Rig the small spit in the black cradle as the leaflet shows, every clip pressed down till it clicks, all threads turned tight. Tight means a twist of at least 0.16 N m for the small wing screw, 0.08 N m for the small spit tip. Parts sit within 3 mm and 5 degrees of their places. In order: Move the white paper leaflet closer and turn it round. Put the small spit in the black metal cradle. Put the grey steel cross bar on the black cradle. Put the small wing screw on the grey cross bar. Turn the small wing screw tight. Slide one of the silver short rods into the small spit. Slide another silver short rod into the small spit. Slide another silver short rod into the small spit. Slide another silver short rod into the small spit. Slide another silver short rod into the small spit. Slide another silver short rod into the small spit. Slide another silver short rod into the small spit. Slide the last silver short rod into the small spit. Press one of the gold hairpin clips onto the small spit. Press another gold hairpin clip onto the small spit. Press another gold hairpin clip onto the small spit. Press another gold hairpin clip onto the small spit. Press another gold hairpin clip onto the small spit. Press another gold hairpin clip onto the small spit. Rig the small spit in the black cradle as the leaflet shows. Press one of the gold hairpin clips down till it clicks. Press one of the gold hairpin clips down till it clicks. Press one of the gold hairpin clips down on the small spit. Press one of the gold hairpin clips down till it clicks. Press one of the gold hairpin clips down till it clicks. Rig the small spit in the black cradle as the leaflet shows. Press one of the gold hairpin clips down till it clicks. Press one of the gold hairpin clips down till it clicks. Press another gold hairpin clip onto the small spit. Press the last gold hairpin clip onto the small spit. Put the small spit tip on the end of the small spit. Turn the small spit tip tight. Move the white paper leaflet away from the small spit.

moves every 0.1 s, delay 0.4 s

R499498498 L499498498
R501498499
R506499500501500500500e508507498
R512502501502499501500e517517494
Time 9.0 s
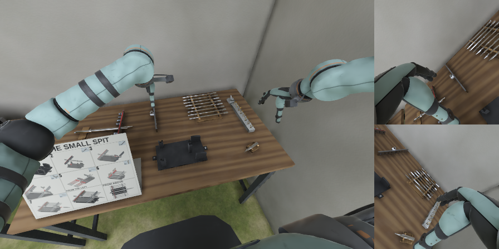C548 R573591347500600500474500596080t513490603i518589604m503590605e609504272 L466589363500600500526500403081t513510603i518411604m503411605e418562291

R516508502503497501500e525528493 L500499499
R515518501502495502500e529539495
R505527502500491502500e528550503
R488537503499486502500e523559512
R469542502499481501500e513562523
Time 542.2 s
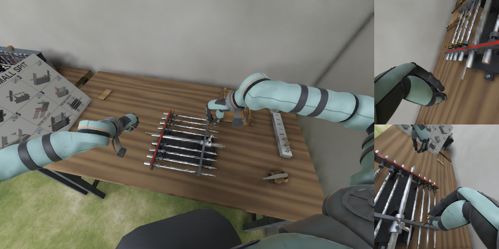C552 R523604335501600500421500561000t512533604i517544605m503546605e613559296 L449619338483592536447522418003t513468605i518453605m503453605e385573259

R453501490500485501500
R459507491500487501500
R466514492500489501500
R474521494501493501500
R482525496501496500500
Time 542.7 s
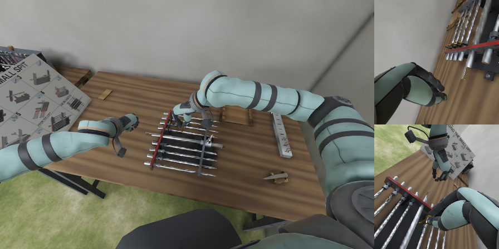C552 R495604330501600500405501533000t512533604i517544605m503546605e592568311 L449619338483592536447522418003t513468605i518453605m503453605e385573259

R489523497500498500500
R493519497500499501500e492518494
R497513498
R500506499
hold
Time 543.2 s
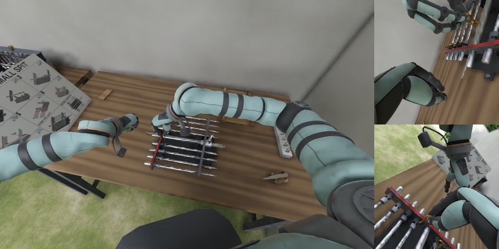C552 R480615327501600500402501518000t512533604i517544605m503546605e576576315 L449619338484592536447522418003t513468605i518453605m503453605e385573259

hold
R500499499
hold
hold
hold
R502498499
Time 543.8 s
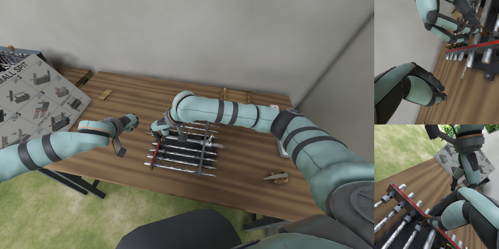C552 R478621327500600500401500517000t512533604i517544605m503546605e574582313 L449620338484592536447522418003t513468605i518453605m503453605e385573259

hold
R501499499
hold
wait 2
R501499500501501501500t501513495i500490495m500497498
R502500500501502503500t502518492i499487493m500495497
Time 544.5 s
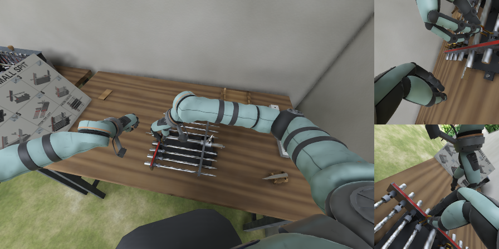C552 R479621326500600500401500517000t512533604i517544605m503546605e574582313 L449620338484592536447522418003t513468605i518453605m503453605e385573259

R502501500501503504500t502519492
R502502500501503503500i499487494m501494497
R501504500500502502500i502486494m501495498
R500505500
R500504499i497489495m500494497
R501502499t503510496i497497498
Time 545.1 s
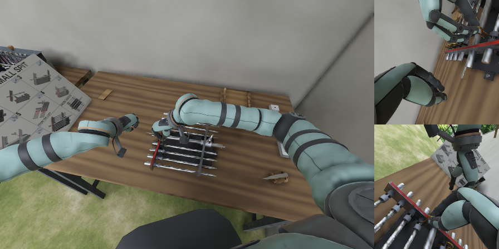C552 R479622327496600502402496521000t511534604i514544604m503546604e576584312 L449620338484592536447522418003t513468605i518453605m503453605e385573259

R501501499i497498499m500491496
Rt503508496i497496498m501490495
Ri498494497
Rt504512494m501492496
Rt504511495i499495497
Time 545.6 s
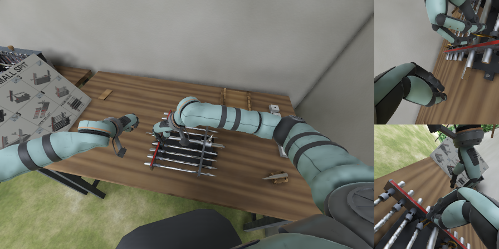C552 R479624327495600502403494522000t511541602i519537603m503548605e576586311 L449620338484592536447522418003t513468605i518453605m503453605e385573259

R501497499t504508497i499497499m500493497
R501495499t504506498i499499499m500494497
R500493499t504505499i500499500m500494498
R500492499t504504499i500499500
Ri500499500m501495498
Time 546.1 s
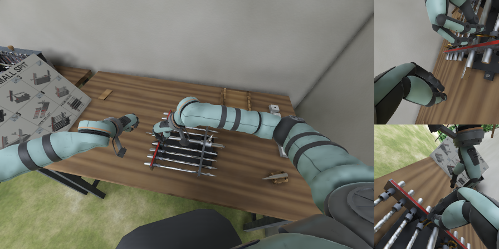C552 R479624327495600502403494522000t510540602i518537602m503548606e576586310 L449620338484592536447522418003t513468605i518453605m503453605e385573259

Rt504503499
hold
hold
R501498499501498501500
R501498498501496502500
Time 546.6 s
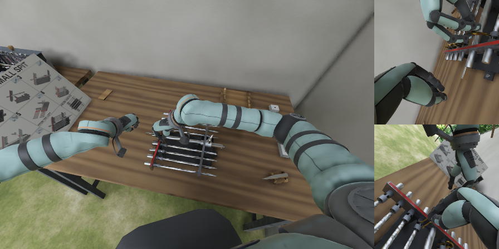C552 R479622327495600501403495522000t510540602i518539604m503548606e576584311 L449620338484592536447522418003t513468605i518453605m503453605e385573259

R501498498501493503500i499500500
R502498499501490503500
R502498499501488504500
R502498499501488504500t504503500i500499500
R502498498501488504500
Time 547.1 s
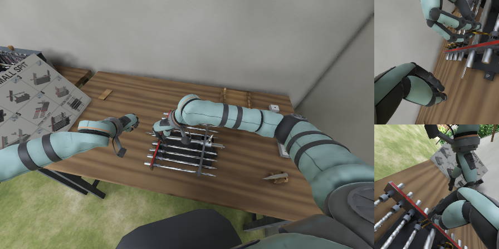C552 R479621327493600502402492517000t510540602i517538603m503548606e577584311 L449620338484592536447522418003t513468605i518453605m503453605e385573259

R502498498501489504500
R501498499500492503500t504503499
R501498499500494502500
hold
hold
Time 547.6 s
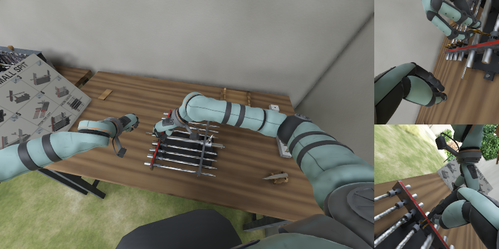C552 R480621327485599502401485494000t510539603i517539604m503548606e579584310 L449620338484592536447522418003t513468605i518453605m503453605e385573259

hold
R500499499501498501500
R501499499501496502500
R502499499501494503500
R502500499501492503500
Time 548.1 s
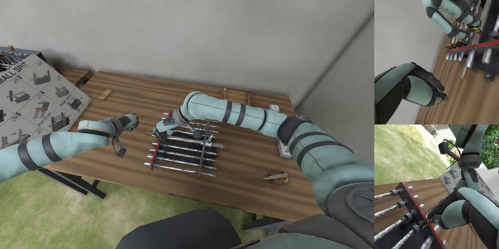C552 R480621327482598501402483487000t510539603i517539604m503548606e579584310 L449620338484592536447522418003t513468605i518453605m503453605e385573259

R502500499501492504500
R502500499501492504500
R502501498501493503500
R501502499500494503500
R500503499
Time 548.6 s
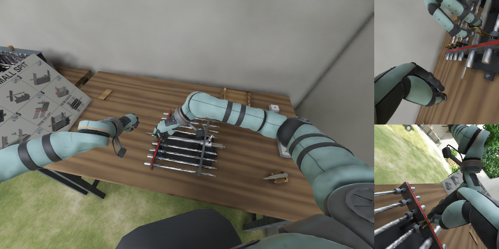C552 R480621327478597500405478477000t510539603i517539604m503548606e579586309 L449620338484592536447522418003t513468605i518453605m503453605e385573259

R501505499500499500500
R501505499
R500503499
R500501499
hold
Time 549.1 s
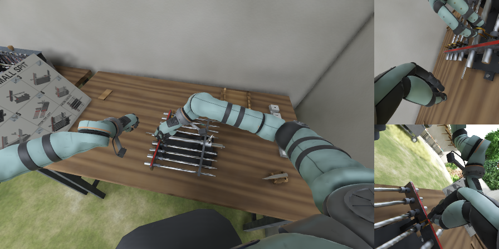C552 R480623327473596498409474467000t510539603i517539604m503548606e579588308 L449620338484592536447522418003t513468605i518453605m503453605e385573259

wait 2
R501499499
R501500499
R500502499
R500503499
R500502499
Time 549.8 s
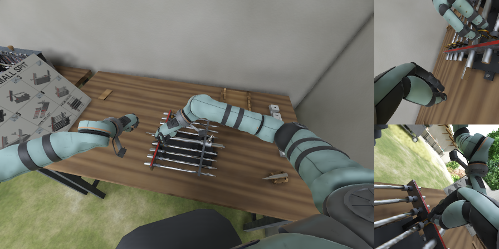C552 R481625327473596498409474467000t510539603i517539604m503548606e579589307 L449620338484592536447522418003t513468605i518453605m503453605e385573259

R500501499t503502499m500496498
Rt501501500m500499500
Rt500499500i500501500m500501500
Rt500499500i500502500m500501500
Rt501498500i500503500m500502499
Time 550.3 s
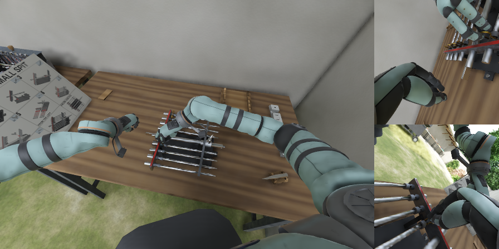C552 R481627327473596498409474467000t510539603i517539604m503548606e578590307 L449620338484592536447522418003t513468605i518453605m503453605e385573259

Rt501497500i500504500m500502499
Rt502493501i500509501m500505499
Rt503489502i500512502m500506500
Rt504490502i500512502m500504500
Rt503493501i501511502m501500500
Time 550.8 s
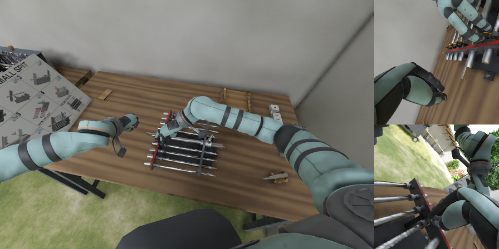C552 R481627327473596498409474467000t508538602i517539603m503551606e578590307 L449620338484592536447522418003t513468605i518453605m503453605e385573259

Ri501511502
Rt501498500i501511502
Ri501511502
Ri500511502m500498499
Rt500499500i500510502
